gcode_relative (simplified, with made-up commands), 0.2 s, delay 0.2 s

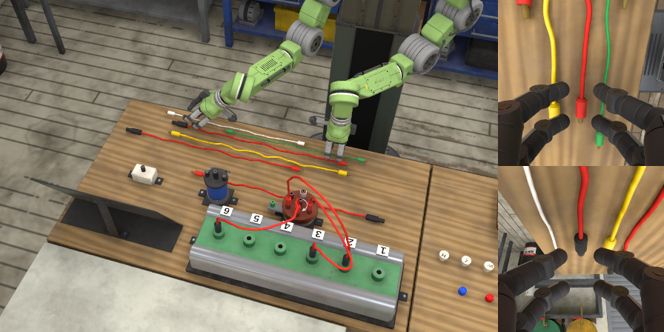R 388 -511 887, -1 -71 -71, 100 -1 0, 25, tips 19 -20 146, 18 20 146, -18 20 147, -18 -20 147. L 401 -31 877, 0 0 -100, -100 0 0, 22, tips 18 19 147, 18 -19 147, -18 -19 147, -18 19 147. Base. Camera 1533 69 2252, -58 -20 -79, -29 96 -2

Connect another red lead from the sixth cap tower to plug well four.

T1 G91 G1 X-0.6 Y-15.4 Z-11.4 A0.0 B-0.4 C-0.5 S24.9
T2 G91 G1 X-1.0 Y0.3 Z-12.6 A0.0 B0.1 C-0.5 S22.4
